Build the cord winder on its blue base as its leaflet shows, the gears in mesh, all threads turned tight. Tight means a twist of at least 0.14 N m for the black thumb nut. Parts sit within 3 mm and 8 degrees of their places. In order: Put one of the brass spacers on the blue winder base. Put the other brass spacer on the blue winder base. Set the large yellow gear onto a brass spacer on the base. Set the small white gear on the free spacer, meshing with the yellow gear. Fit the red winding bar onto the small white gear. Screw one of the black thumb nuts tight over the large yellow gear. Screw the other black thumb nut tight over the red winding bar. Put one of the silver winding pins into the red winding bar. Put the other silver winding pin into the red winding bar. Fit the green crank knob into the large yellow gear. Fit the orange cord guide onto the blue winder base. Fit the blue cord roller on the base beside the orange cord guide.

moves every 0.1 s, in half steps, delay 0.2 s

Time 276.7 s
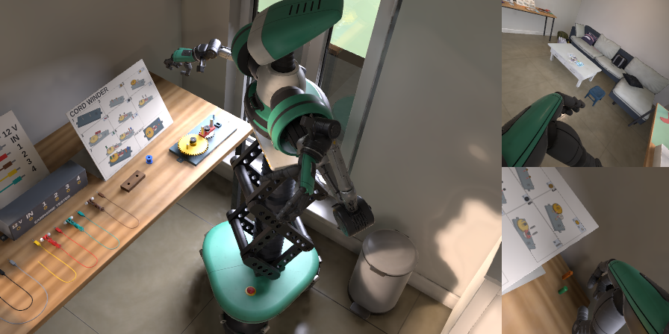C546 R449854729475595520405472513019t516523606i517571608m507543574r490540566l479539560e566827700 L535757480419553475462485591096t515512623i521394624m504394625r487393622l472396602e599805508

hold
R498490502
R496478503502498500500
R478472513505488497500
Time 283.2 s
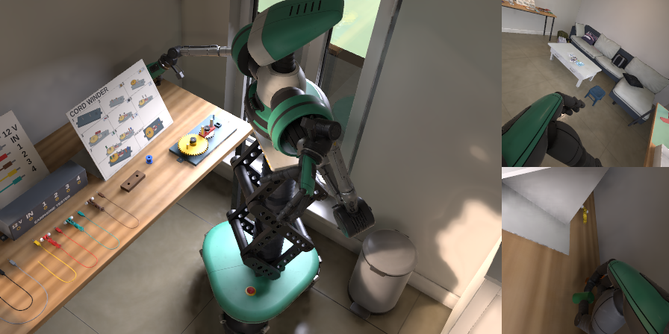C546 R421888747483596523413497450005t518532607i518560608m507545563r490543556l478542551e528817727 L535757480419553475462485591096t515512623i521394624m504394625r487393622l472396602e599805508

R597446446498452513500t501507496i502490495
R583454424502448510500t500508495i502489494
R557464411507450503500e556482493
R538476407510454498500e535478503
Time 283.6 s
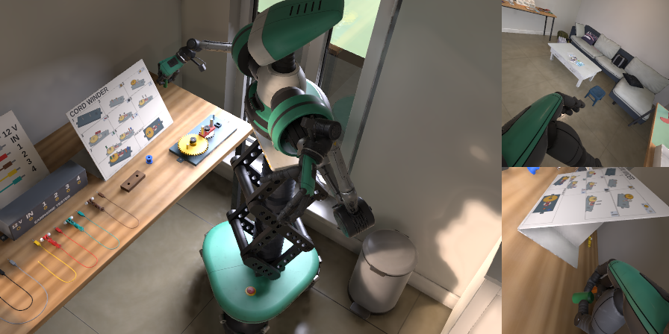C546 R441876737468594512435487425005t518532607i518560608m507545563r490543556l478542551e547817724 L536757480419553475462485591096t515512623i521394624m504394625r487393622l472396602e599805508

R523484403511458496500e517476511
R517488401511458494500
R511488396511458494500
R512492387511456492500
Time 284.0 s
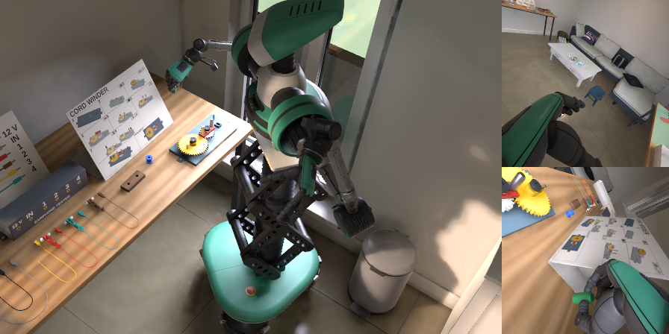C546 R447873720466593509457493410005t517532607i518560608m507545563r490543556l478542551e552812725 L535757480419553475462485591096t515512623i521394624m504394625r487393622l472396602e599805508

R512494379509454492500t501507496i502491495
R515496372507450493500t501508496i502490495e460484524
R521498371504448497500i502489494e456484523
R527500372498446498500
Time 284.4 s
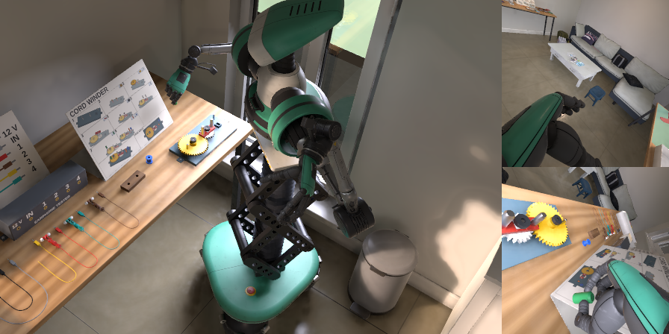C546 R451871698468594506487502401005t518532607i518560608m507545563r490543556l478542551e547809729 L535757480419553475462485591096t515512623i521394624m504394625r487393622l472396602e599805508

R536502374492448502500
R543504379489448504500
R547506388489454504500
R544508403488462500500
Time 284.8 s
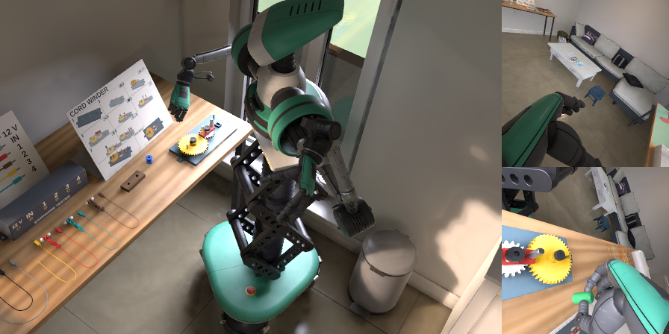C546 R458872672468595494523502403005t518532607i518560608m507545563r490543556l478542551e539808731 L535757480419553475462485591096t515512623i521394624m504394625r487393622l472396602e599805508

R529510433493478495500
R515514462498492490500
R505518485
R501522496499500496500t500505497i502492496
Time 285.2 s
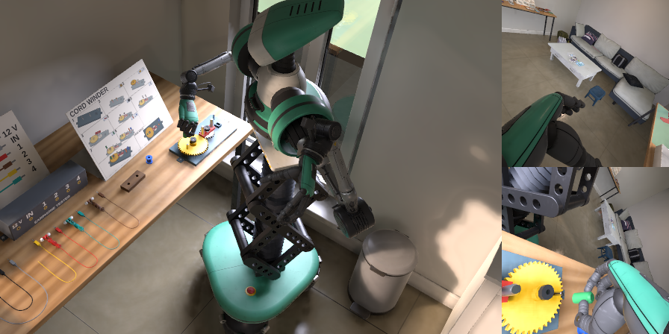C546 R466874655472595483544496410005t518532607i518560608m507545563r490543556l478542551e532810731 L535757480419553475462485591096t515512623i521394624m504394625r487393622l472396602e599805508

R500516500t500503498i501494497
hold
hold
hold
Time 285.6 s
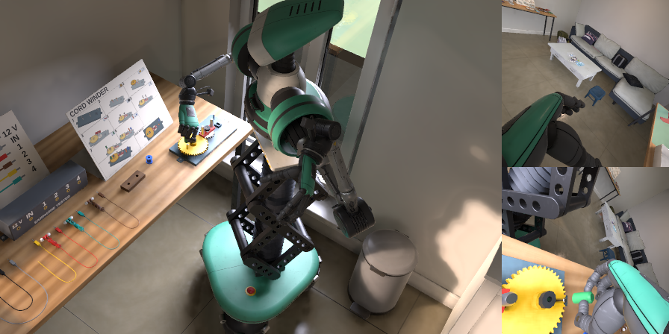C546 R467877655474595483544495410005t518532607i518560609m507545563r490543556l478542551e531811731 L535757480419553475462485591096t515512623i521394624m504394625r487393622l472396602e599805508

R503502505500500502500
R506506509501500506500
R506512509
R503516505501500504500
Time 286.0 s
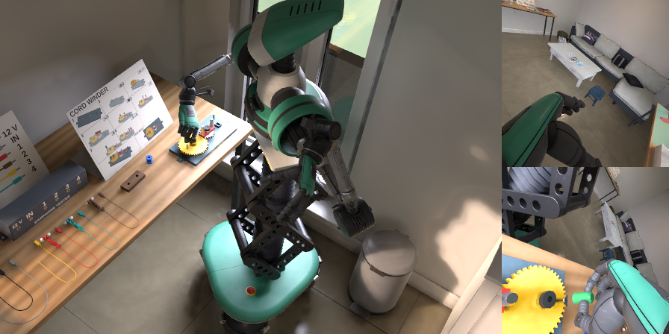C546 R467878655473595483544496410005t518532607i518560609m507545563r490543556l478542551e533811731 L535757480419553475462485591096t515512623i521394624m504394625r487393622l472396602e599805508

R500518502
R500518500
R500516500
R500514502
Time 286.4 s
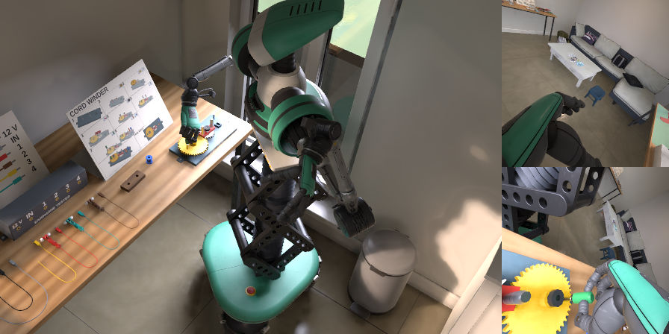C546 R467881656471594483544497410005t518532607i518560609m507545563r490543556l478542551e533812730 L535757480419553475462485591096t515512623i521394624m504394625r487393622l472396602e599805508

R500508502
R500504500
hold
hold
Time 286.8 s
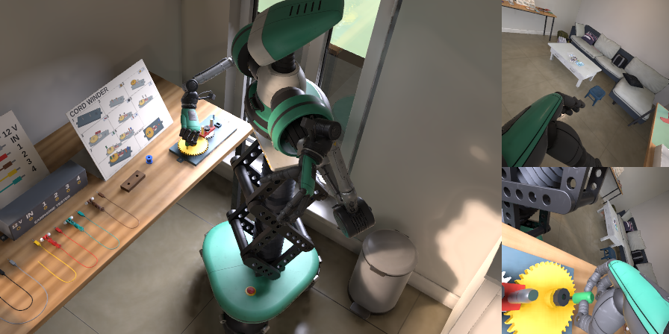C546 R468883656471594483544497410005t518532607i518560609m507545563r490543556l478542551e533813730 L535757480419553475462485591096t515512623i521394624m504394625r487393622l472396602e599805508

hold
R500506500
R500514500502500500500
R500518498
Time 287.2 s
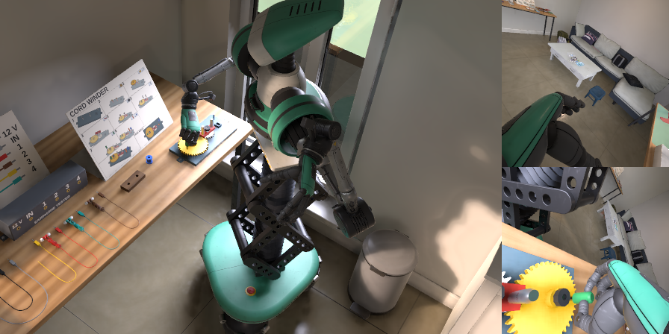C546 R468883656471594483544497410005t518532607i518560609m507545563r490543556l478542551e533813730 L535757480419553475462485591096t515512623i521394624m504394625r487393622l472396602e599805508

R500518498502500498500
R502518500
R500512500
R500508500
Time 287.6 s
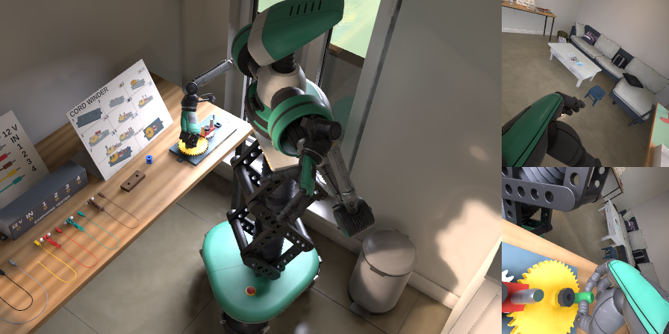C546 R468887656472595484544498410005t518532607i518560609m507545563r490543556l478542551e532814729 L535757480419553475462485591096t515512623i521394624m504394625r487393622l472396602e599805508

R500502500
hold
hold
Rt500502499i501495498
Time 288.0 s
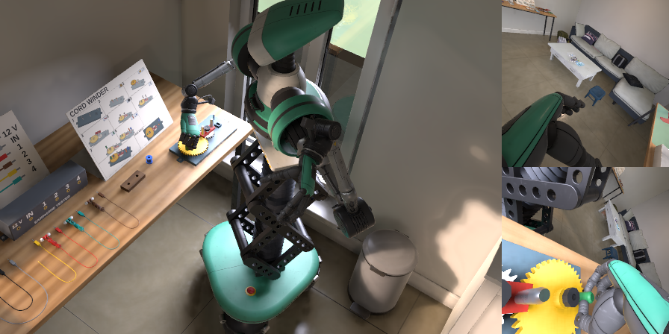C546 R468889656472595484544498410005t518532607i518560609m507545563r490543556l478542551e532815728 L535757480419553475462485591096t515512623i521394624m504394625r487393622l472396602e599805508

Rt500501499i500498499
Rt500499500i500501500
hold
Rt500497501i500502500
